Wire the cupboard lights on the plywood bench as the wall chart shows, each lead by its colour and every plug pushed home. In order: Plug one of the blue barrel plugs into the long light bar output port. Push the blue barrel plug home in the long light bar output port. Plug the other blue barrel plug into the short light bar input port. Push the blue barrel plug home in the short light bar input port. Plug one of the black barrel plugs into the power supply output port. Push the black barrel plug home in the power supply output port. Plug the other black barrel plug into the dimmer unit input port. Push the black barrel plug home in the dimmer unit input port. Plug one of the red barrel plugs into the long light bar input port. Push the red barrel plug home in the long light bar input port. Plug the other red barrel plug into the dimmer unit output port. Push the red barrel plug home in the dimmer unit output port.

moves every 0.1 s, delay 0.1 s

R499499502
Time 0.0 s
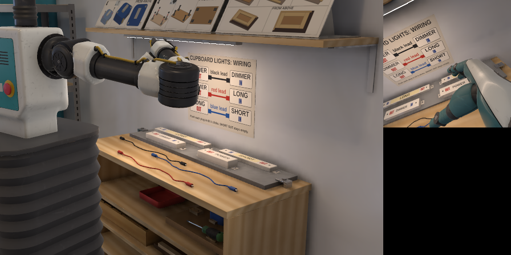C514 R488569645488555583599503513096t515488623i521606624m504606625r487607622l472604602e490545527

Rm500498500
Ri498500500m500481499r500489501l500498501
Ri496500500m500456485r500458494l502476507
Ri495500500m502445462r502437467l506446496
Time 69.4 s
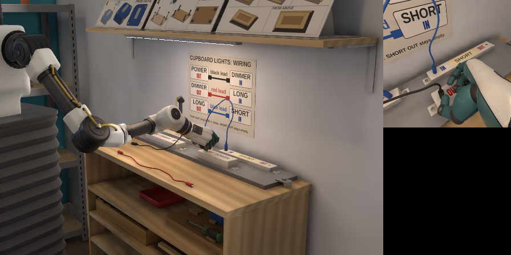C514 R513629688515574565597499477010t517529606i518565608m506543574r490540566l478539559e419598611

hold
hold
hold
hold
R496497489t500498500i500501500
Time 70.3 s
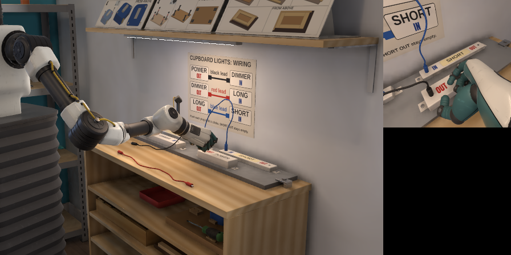C514 R511626680516574565597499477012t517527606i518566608m506543574r490540566l478539559e420590598

R476459513499493500500
R472464530499490500500
R470473538498487500500
R471487538498484500500
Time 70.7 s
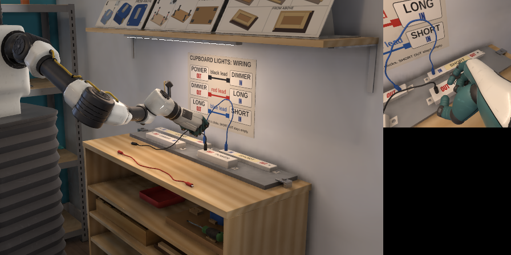C514 R501611682511575565599499485012t518527606i518566608m506543574r490540566l478539559e428571586

R473497535498481499500
R476506531498480499500
R480511528498481499500
R483515524498481498500
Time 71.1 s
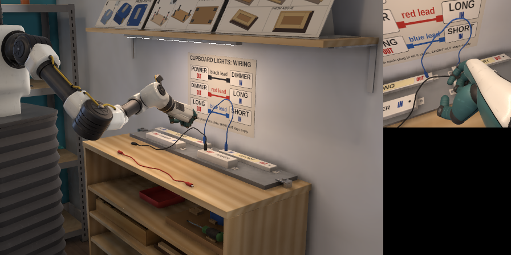C514 R490609696495577564600498510012t518527606i518566608m506543574r490540566l478539559e424584594

R484518521497481498500
R487516517497483499500
R491513513498487499500
R494509509499491499500
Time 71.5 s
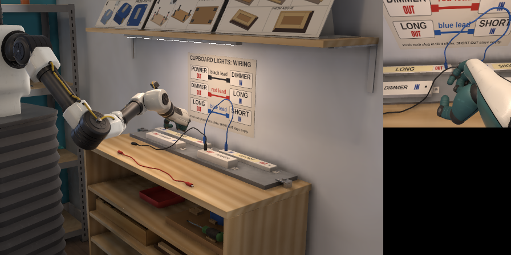C514 R483617704481579558594497535012t518527606i518566608m506543574r490540566l478539559e421593604

R495507506499494499500
R497502503500497500500
R498500501500499500500
hold
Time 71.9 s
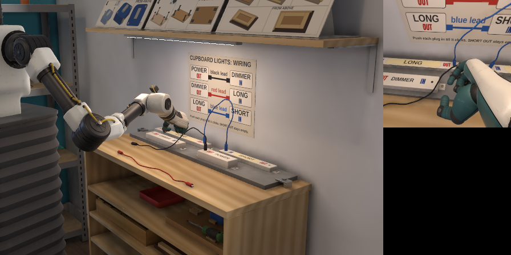C514 R482620707476580555590497544012t518527606i518566608m506543574r490540566l478539559e420595607

hold
hold
B501505498
B503514494
B505526488
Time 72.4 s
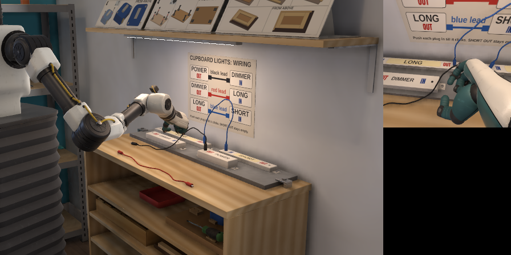C514 R482620707476580555590497544012t518527606i518566608m506543574r490540566l478539559e420595607

B507537483
B509548478
B511556475
B513563471
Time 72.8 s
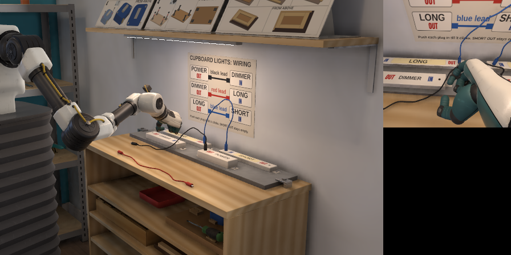C514 R474620711479580556592497539012t518527606i518566608m506543574r490540566l478539559e407596615

B514566470
B514567469
B514566470
B513564470
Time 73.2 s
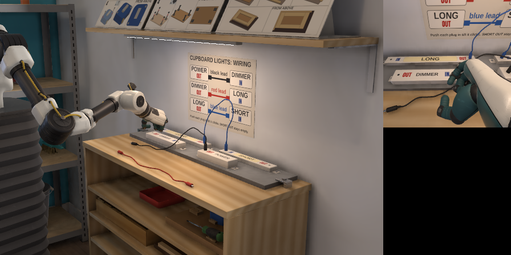C514 R459620720484580558595497532012t518527606i518566608m506543574r490540566l478539559e386595629

B512558473
B510551477
B508543481
B506532486
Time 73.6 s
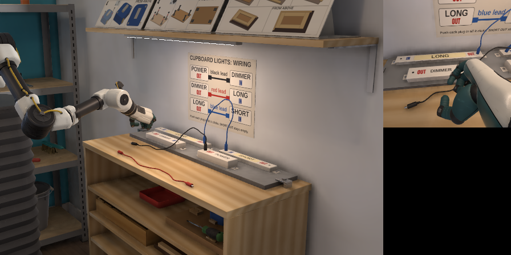C514 R447620728488580559597497524012t518527606i518566608m506543574r490540566l478539559e367595643

B504520490
hold
hold
hold
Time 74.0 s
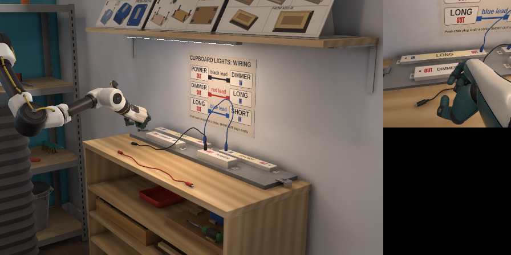C514 R443620732490580559598497521012t518527606i518566608m506543574r490540566l478539559e360595649

hold
hold
hold
hold
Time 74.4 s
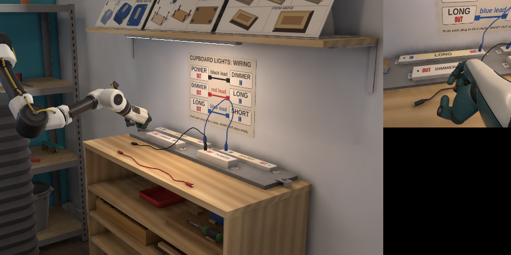C514 R444620731490580559598497521012t518527606i518566608m506543574r490540566l478539559e360595649

hold
hold
R499502503499496500500
R497507507499492500500
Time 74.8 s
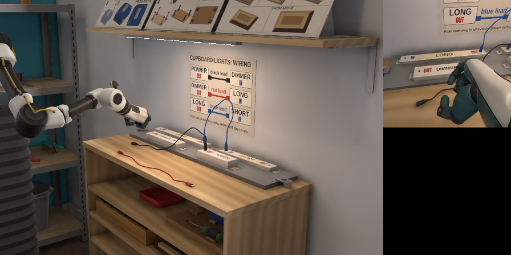C514 R443620731490580559598497521012t518527606i518566608m506543574r490540566l478539559e360595649

R496512511498487500500
R496516514498483499500
R496518516498481499500
R496519516498481499500
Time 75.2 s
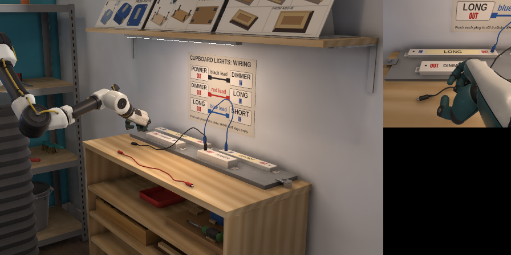C514 R442625735481581555593497537012t518527606i518566608m506543574r490540566l478539559e362597654

R496519515497481499500
R495519516497481499500
R495519516497481499500
R495518515497481499500
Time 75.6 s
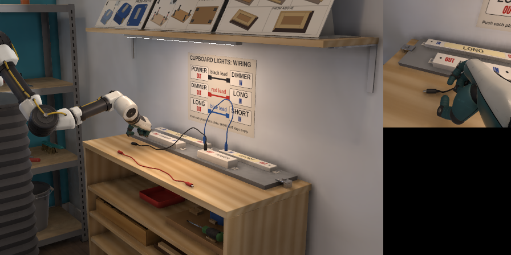C514 R440634741468583545580498560012t518527606i518566608m506543574r490540566l478539559e366599666

R495514513498484500500
R496510510499488500500
R497507506499492499500
R498504504499494499500
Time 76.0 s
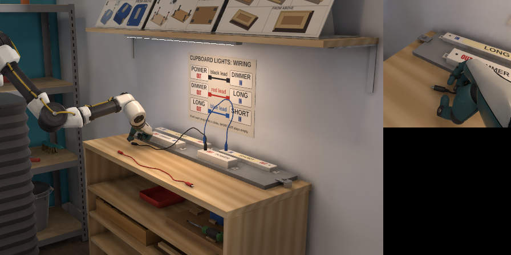C514 R439640746459584535564500577012t518527606i518566608m506543574r490540566l478539559e370598678

hold
hold
hold
R498504506
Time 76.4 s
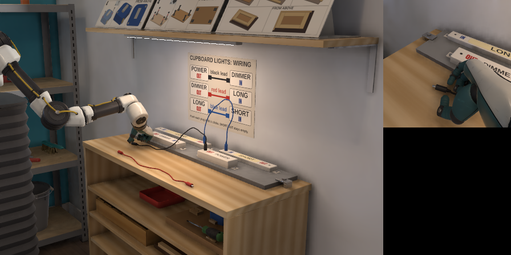C514 R438642747457585532560500580012t518527606i518566608m506543574r490540566l478539559e372598681

R497510512
R497512512
R498511507
R499509502
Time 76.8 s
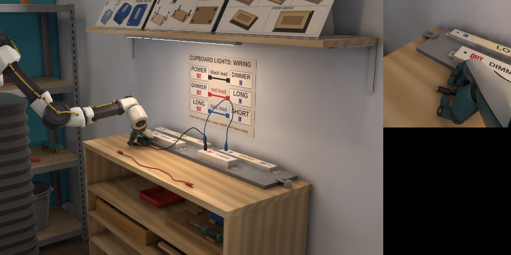C514 R438646750457585532560500580012t518527606i518566608m506543574r490540566l478539559e371598685

R499506500
R499503499
R498503500499500500500i499500500
hold
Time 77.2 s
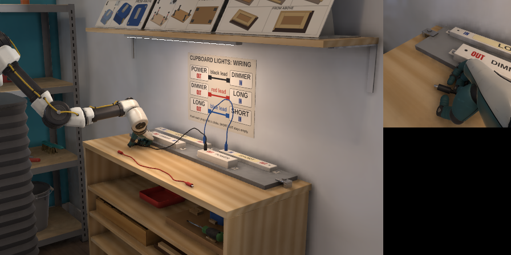C514 R438648751458585532560499580012t518527606i518566607m506543574r490540566l479539559e371598686

Rt498500501
Ri499501501
hold
hold
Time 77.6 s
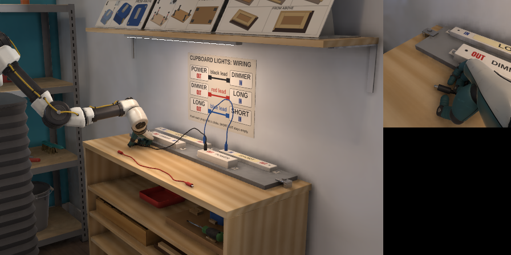C514 R438648751458585532560500580012t518527606i517566607m506543574r490540566l479539559e371598686

Rt499505500i500496501
hold
hold
R498503499i500495500
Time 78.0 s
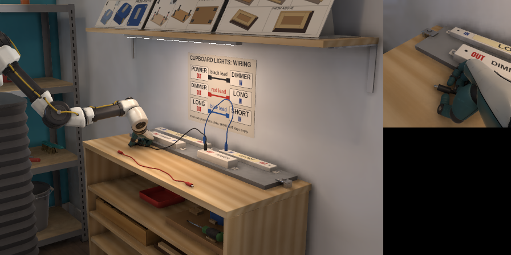C514 R438648751458585532560500580007t518531606i518564608m506543574r490540566l479539559e371598686

hold
Rt499502500i500495500
Rt499497501i500496501
Ri500496501
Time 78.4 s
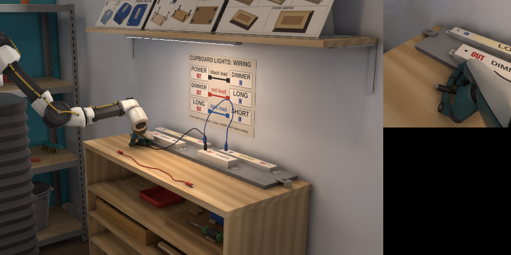C514 R438648751458585532560500580003t518533606i518560607m506543574r490540566l479539559e371598686

Ri500498501
Rt499502499i500499499
Rt500505498i501497498m500500497r500500497l501500498
hold
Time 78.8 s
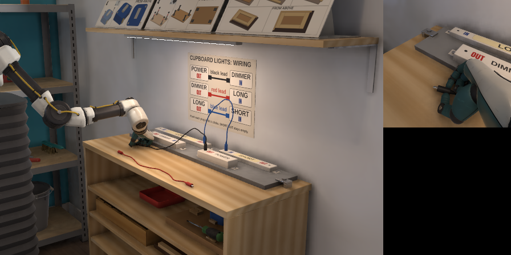C514 R438648751458585532560500580004t518532606i518558607m506543574r490540566l479539559e372598687

Rt500504499m500500497r500500497l501500497
Ri500496499m500500497r500500497l501500497
Rt499504499m500500497
Rm500500497r500500497l500500498
